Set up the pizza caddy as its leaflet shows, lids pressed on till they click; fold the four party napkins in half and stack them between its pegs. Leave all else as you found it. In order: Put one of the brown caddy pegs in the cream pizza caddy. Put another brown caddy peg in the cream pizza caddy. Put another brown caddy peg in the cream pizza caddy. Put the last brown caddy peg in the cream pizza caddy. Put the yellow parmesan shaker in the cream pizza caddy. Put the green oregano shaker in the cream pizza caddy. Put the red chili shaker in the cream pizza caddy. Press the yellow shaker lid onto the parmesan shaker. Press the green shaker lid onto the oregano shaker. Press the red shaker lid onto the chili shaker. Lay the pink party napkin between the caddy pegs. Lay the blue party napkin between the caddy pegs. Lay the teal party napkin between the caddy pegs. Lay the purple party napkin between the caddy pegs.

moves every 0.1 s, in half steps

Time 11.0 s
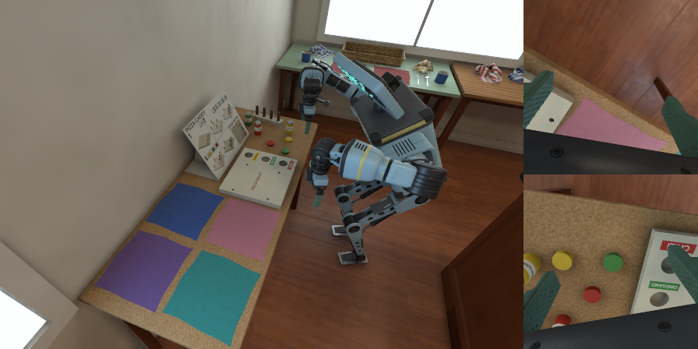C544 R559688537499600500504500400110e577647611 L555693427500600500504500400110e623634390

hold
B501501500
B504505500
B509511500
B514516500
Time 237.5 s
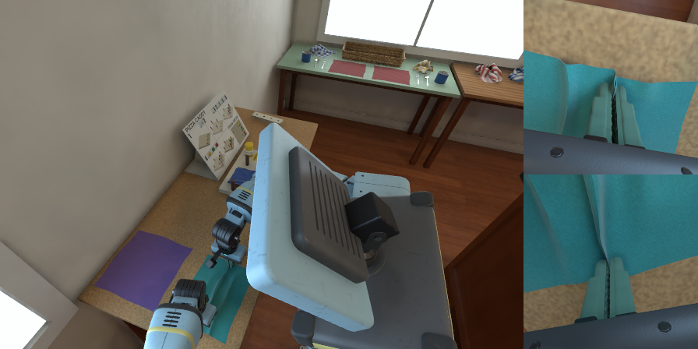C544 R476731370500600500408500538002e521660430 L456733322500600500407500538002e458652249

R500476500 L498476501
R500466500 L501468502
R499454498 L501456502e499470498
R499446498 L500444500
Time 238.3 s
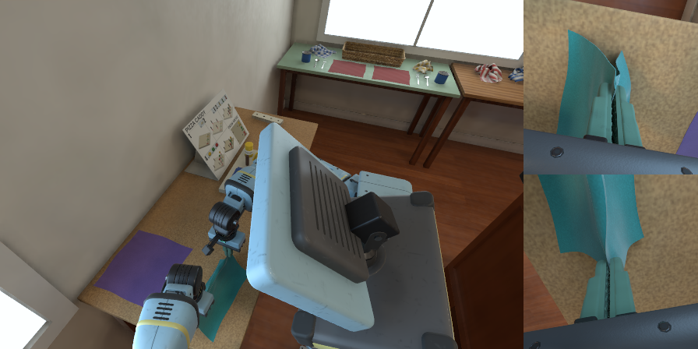C544 R476710370500600500407500538002e521648432 L456711322500600500407500538002e458640247

R502430493500506500500 L496432498500506500500
R508432487500510500500 L492434496500512500500
R514442475500516500500 L486442491499518498500
R518450467500524500500 L479450488499522498500e506472491
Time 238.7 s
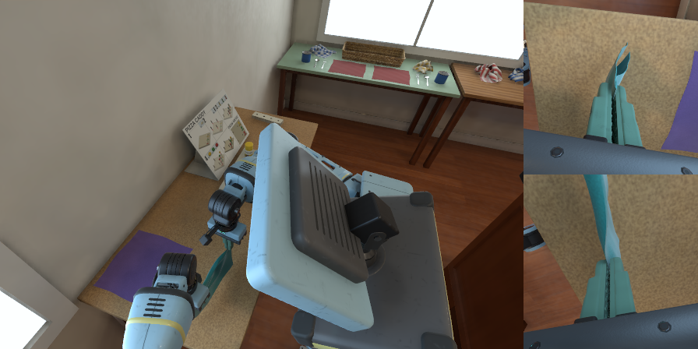C544 R477696368499600500410499543002e521641431 L455698321500600500410500544002e459634244

R518454464499526498500 L479454488500524500500
R517458465499526498500 L480458490498526501500
R517468463500526500500 L481468491498526501500
R517476463500526500500 L482476493500526500500
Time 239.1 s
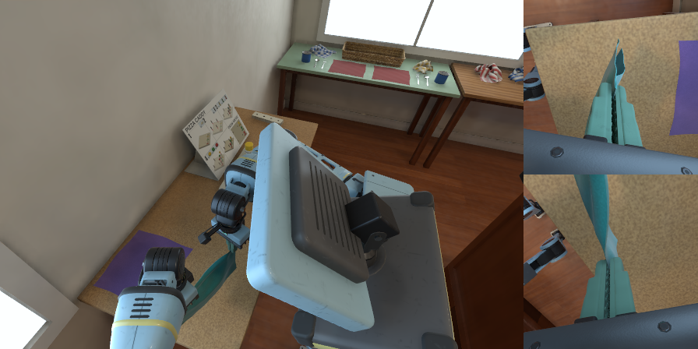C544 R482686359500600500422500562002e518636427 L450687318500600500421500562002e460630243

R516484461500526500500 L481484491500526500500
R515488459500526500500 L481490494500526500500
R515492459500526500500e484482475 L484492495500526500500
R515492459500526500500 L484492495500526500500
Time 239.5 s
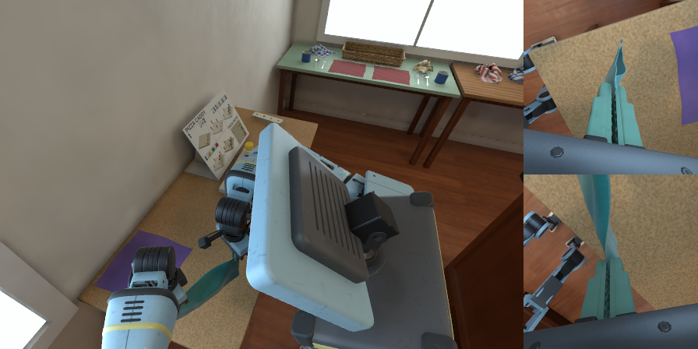C544 R485683351500600500434500575002e515633422 L447685317500600500434500575002e460630242

R514490458500526500500 L486490495500526500500
R511490457500526500500 L488490497500526500500e502492499
R511492457500526500500 L488492497500526500500
R509492458500524500500 L489492498500524500500
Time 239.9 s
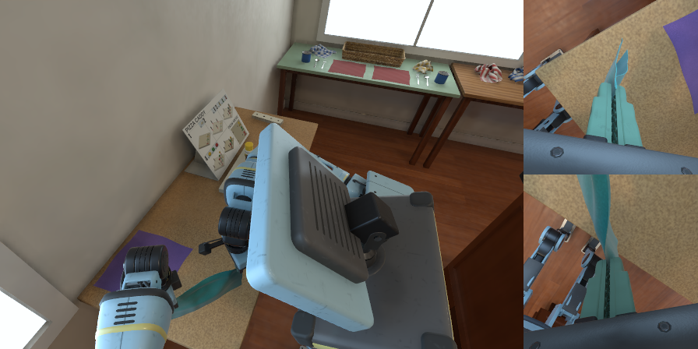C544 R489681341500600500452500588002e511629415 L443682316500600500452500588002e460629241

R508492460500522500500 L490494500500522500500
R505492464500520500500 L492492499500520500500
R504494472500518500500 L494494499500518500500
R503496478500514500500 L496496501500514500500
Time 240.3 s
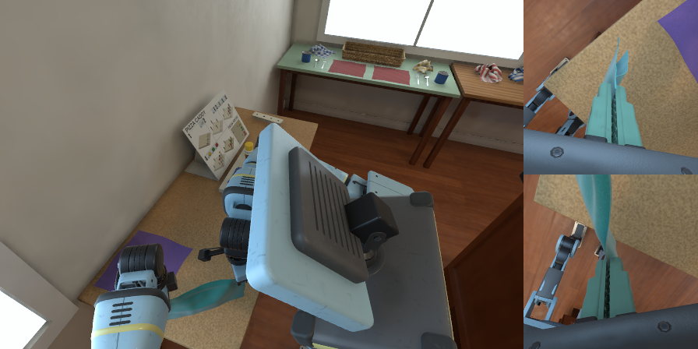C544 R490679333500600500466500594002e508627408 L441681316500600500466500594002e460630242

R503496483500510500500 L497496500500510500500
R502498489500506500500 L497498500500506500500
hold
L500500500
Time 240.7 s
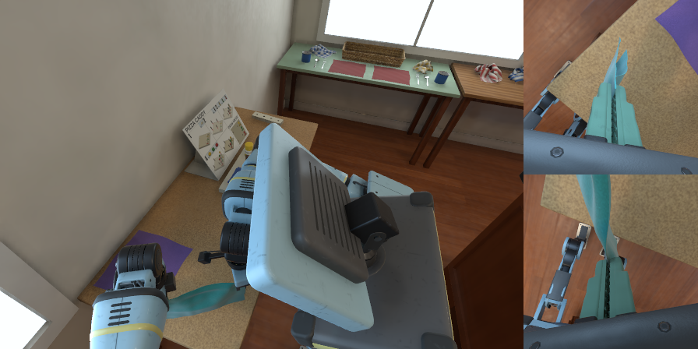C544 R491679330500600500471500596002e507626406 L441680316500600500471500596002e460630242

hold
hold
hold
hold
hold
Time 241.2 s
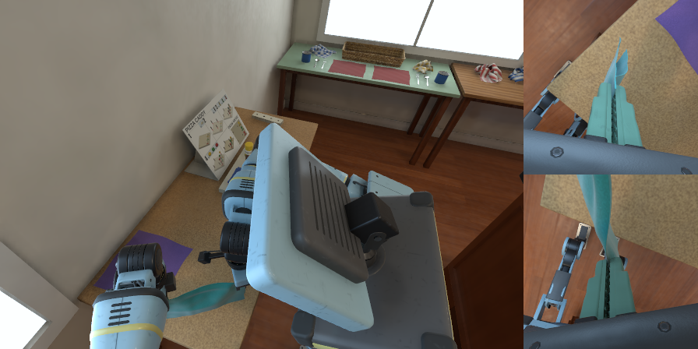C544 R491679331500600500471500596002e507626406 L441680316500600500471500596002e460630242

hold
hold
B501498498
B504494493
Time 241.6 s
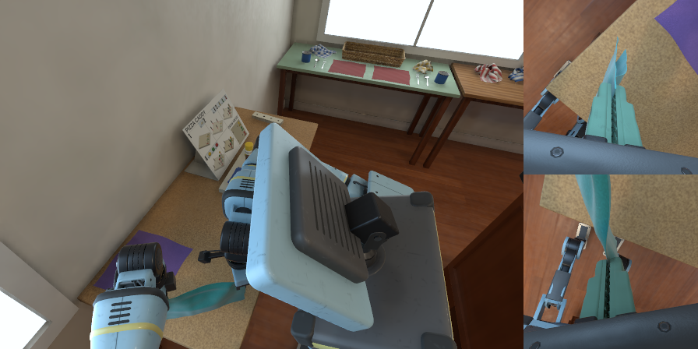C544 R491679331500600500471500596002e507626406 L441680316500600500471500596002e460630242

B507490488
B510486483
B512482477
B514478473
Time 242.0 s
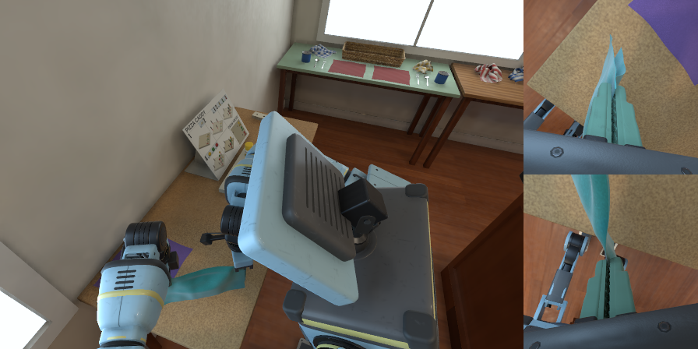C544 R490679344500600501477500597002e510626417 L439680333500600500477500597002e455630255

B517474469
B519471465
B520468461
B522466458
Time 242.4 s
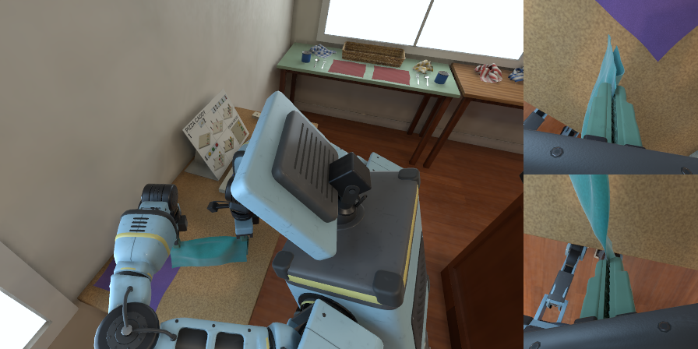C544 R491679369500600500488500599002e519626438 L439680363500600500488500599002e446630283

B523465456
B524463455
B524462454
B524462454
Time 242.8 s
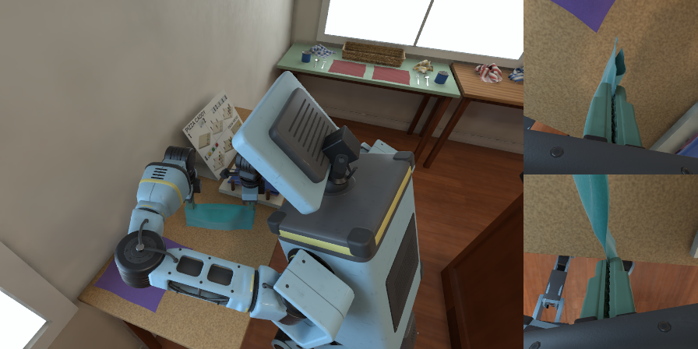C544 R496679400500600500502500600002e533626463 L444680401500600500502500600002e440630320

B524462454
B523463455
B522464456
B522466458
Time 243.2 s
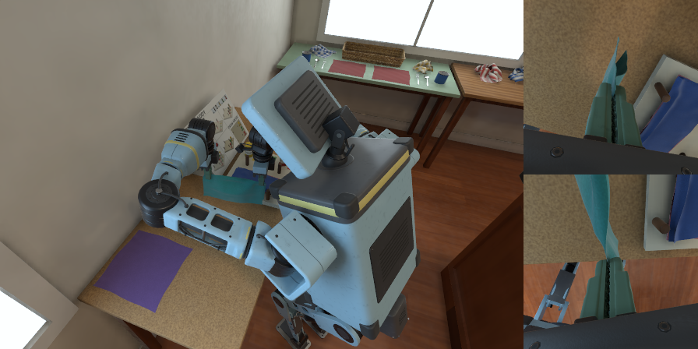C544 R505679429500600500516500599002e551626487 L454680437500600500516500599002e439630358

B520469462
B518472465
B517475469
B515478473
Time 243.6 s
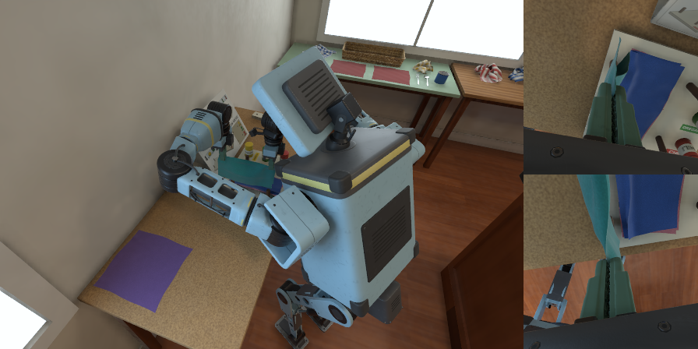C544 R515679450500600500526500596002e567626503 L465680463500600499526500597002e441630388

B512482478
B509486483
B506490488
B503495493
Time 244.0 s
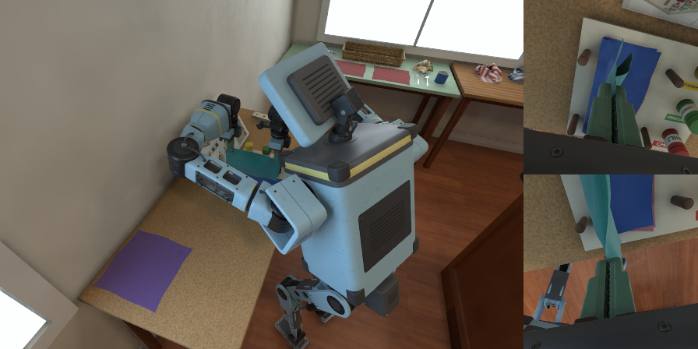C544 R520679459500600500531500595002e576626511 L471680475500600499531500595002e444630403

hold
hold
hold
hold
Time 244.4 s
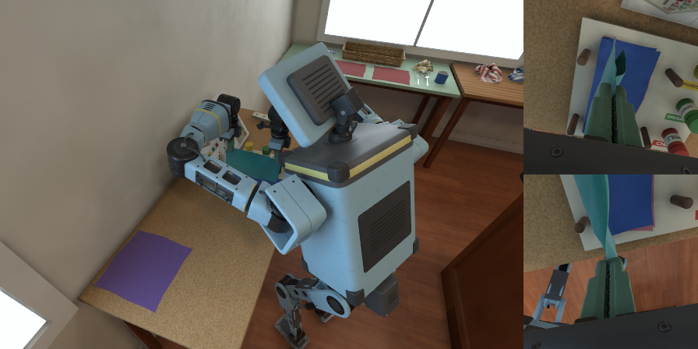C544 R520679459500600500531500595002e577626511 L471680475500600500531500595002e444630403

hold
hold
hold
hold
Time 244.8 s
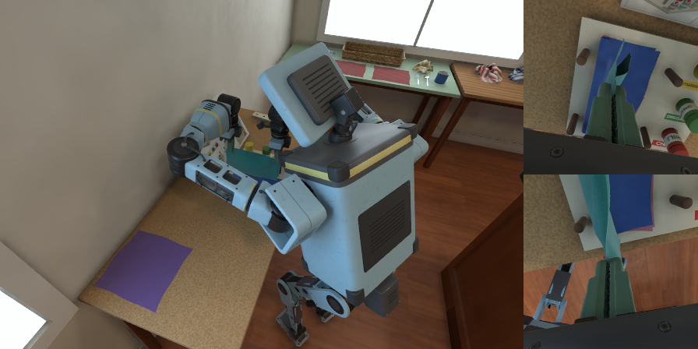C544 R520679459500600500531500595002e577626511 L471680475500600500531500595002e444630403

hold
hold
hold
hold
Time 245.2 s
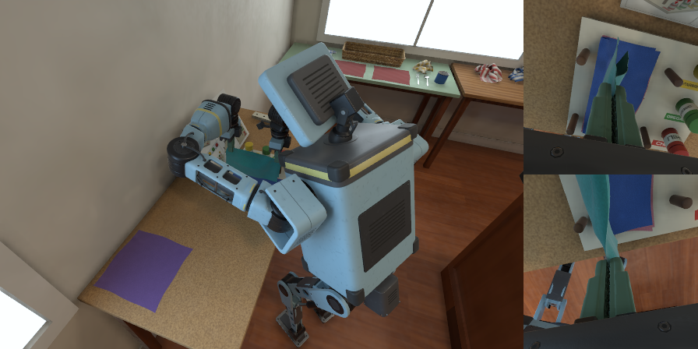C544 R520679459500600500531500595002e577626511 L471680475500600500531500595002e444630404

hold
hold
hold
hold
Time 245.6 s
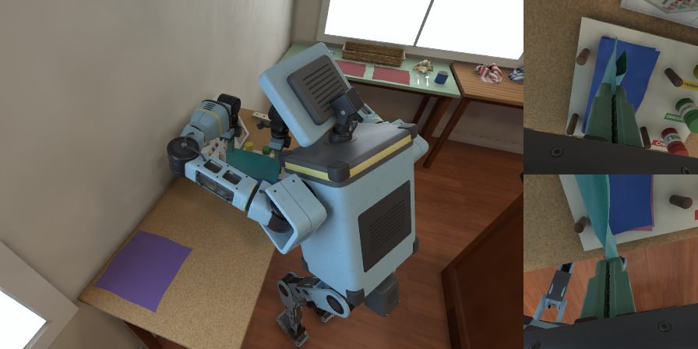C544 R520679459500600500531500595002e577626511 L471680475500600500531500595002e444630404

hold
hold
hold
hold
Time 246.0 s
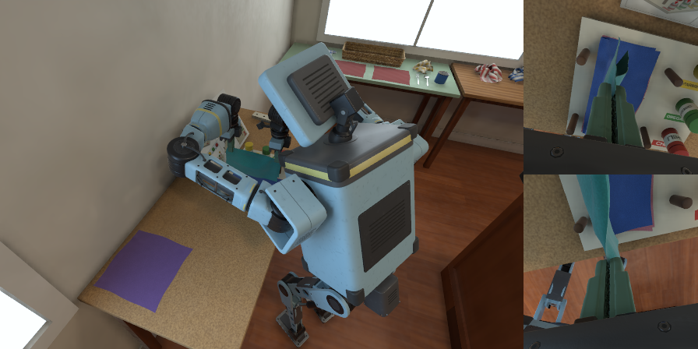C544 R520679459500600500531500595002e577626511 L471680475500600500531500595002e444630404

hold
hold
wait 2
R501502504 L501502504
R504506509 L504506509
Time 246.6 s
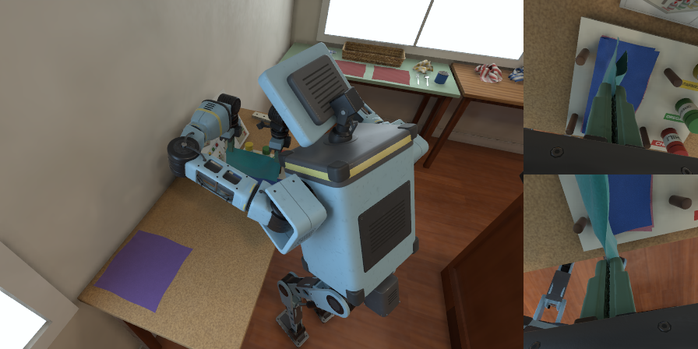C544 R520679459500600500531500595002e577626511 L471680475500600500531500595002e444630404

R506510515502500499500 L507510517502500499500
R510512520 L509512523
R512514526504500499500 L511514529504502499500
R515518534 L516518535504502499500
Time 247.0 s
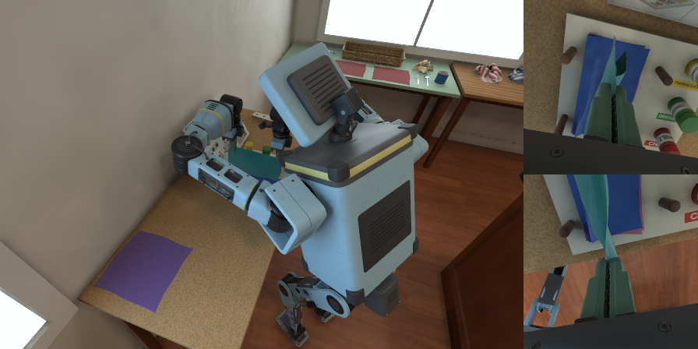C544 R522682465501600503531497595002e580628513 L473684481501600502531498595002e446631408

R517522540504500499500 L518522541504500499500
R518524544503500498500 L518524549506500498500
R518526549505500496500 L521526552506500498500
R520528547506502498500 L520528550507500500500
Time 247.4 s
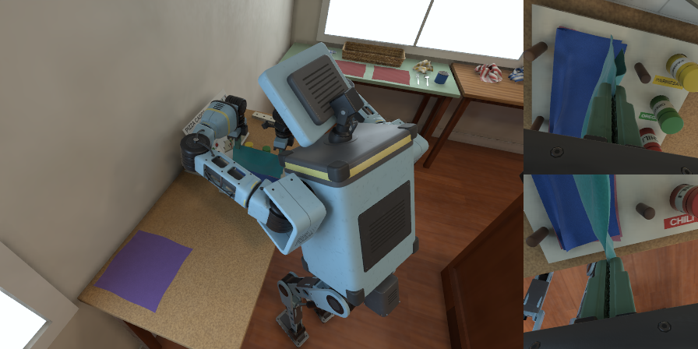C544 R526688475502600506531494595002e586631517 L477689492502600505531494595002e450635416

R516532538509502498500 L517532540509500498500e515516524
R511536524510500497500 L511536524510502497500e503516508
R504538509510500497500 L503538510512502496500e490520490
R500540500510500497500 L500540500511500494500e484524482
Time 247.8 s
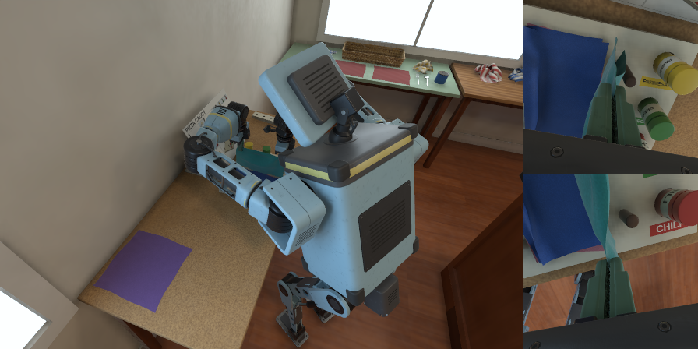C544 R528696479504599513532487594002e588633519 L479697497504599513532486594002e452639418

R497538492512500496500 L497536492512500496500
R496534488514500495500 L496534488512500496500
R494530482514500495500 L493530480514500495500
R492526476512500496500 L492528476512500496500
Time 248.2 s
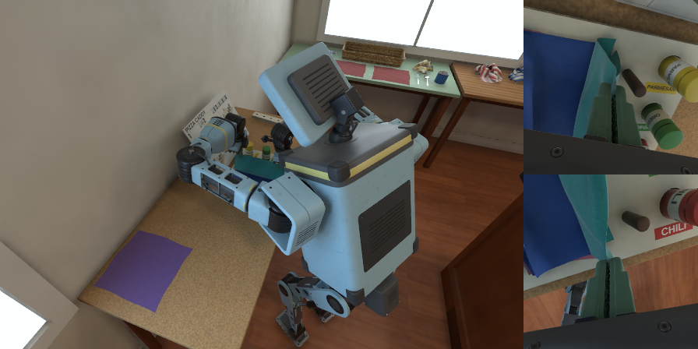C544 R527703476507597522531477592002e580636515 L478704493507597522531477592002e447644411

R490522473510500497500 L490524473511500494500
R491520472509500496500 L491522472509500496500
R490520473509500496500 L489518471510500497500
R489520471510500497500 L490520470509500496500
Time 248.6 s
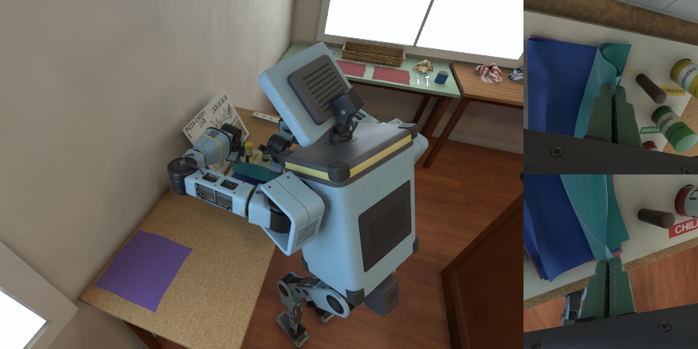C544 R525708470510595529530469590002e571637510 L476709487510595530530469590002e442648402

R490520473510500497500 L490522473509500496500
R492520476510498497500 L492520476509500496500
R495522479508498497500 L493520478508500497500
R493522480506500498500 L493520480508500497500e490506470
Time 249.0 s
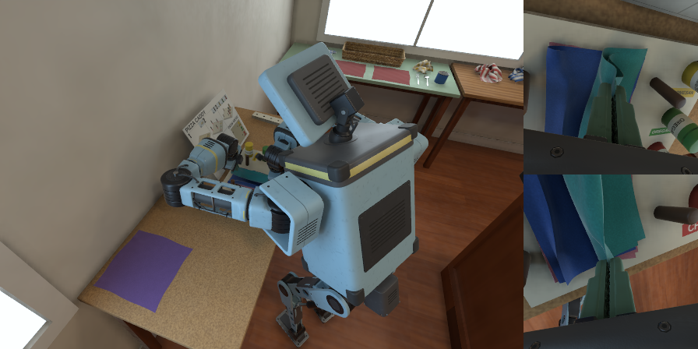C544 R523713464512593536529462588002e563640504 L474714482512593536529462588002e438652393

R493520480506500498500e470508473 L493522480508500497500
R493520480508500497500e473504473 L493520480506500498500
R494518482507500500500 L493520480506500498500
R495516484507500500500 L494516485506500498500
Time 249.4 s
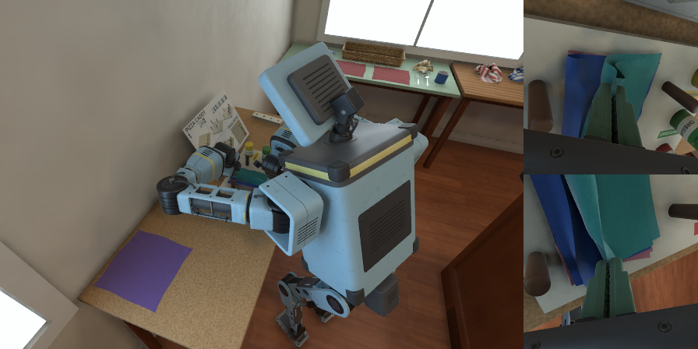C544 R522717460513591540529458586002e557641498 L473718477514591540529458586002e437653387

R498516487 L496516488504500499500
R496508491502500499500 L497508492504500499500
R498504497502500499500 L499504496
hold
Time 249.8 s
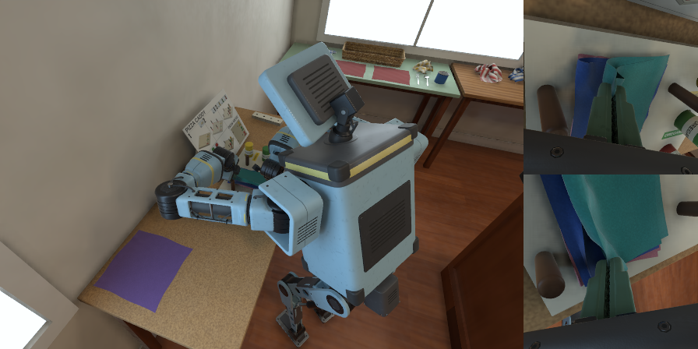C544 R521719458514590542528456585002e555643495 L472720476514589542528455585002e436655383

hold
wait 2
L501500502
R501500502
hold
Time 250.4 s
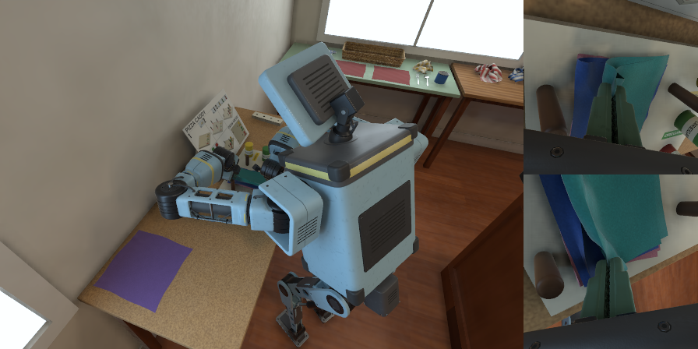C544 R521719459514590542528456585002e555643495 L472720476514590542528456585002e436655383

hold
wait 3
R502498499500500500522 L497498502500500500522
R506496498 L494496502
R506496498 L494496502
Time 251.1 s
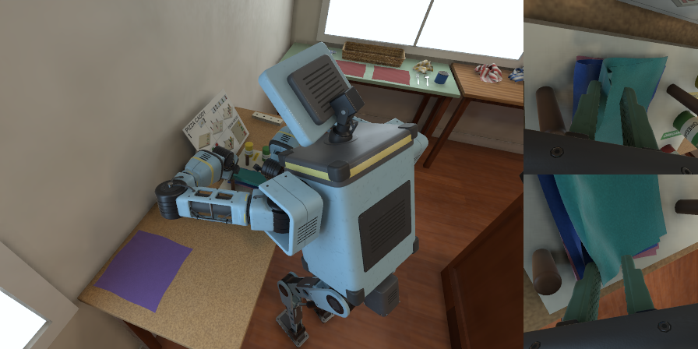C544 R522718458514590542528456585022e555643496 L472720476514590542528456585021e436655383

hold
R502498499 L498498501
hold
hold
hold
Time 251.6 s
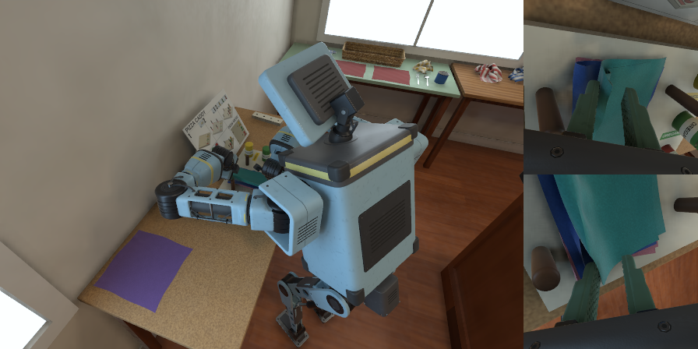C544 R522718458514590542528456585024e555643496 L471719476514590542528456585024e436655383

R500494497 L498494497
R500486493 L495488494
R499480488 L494480492
R499476486 L493474490
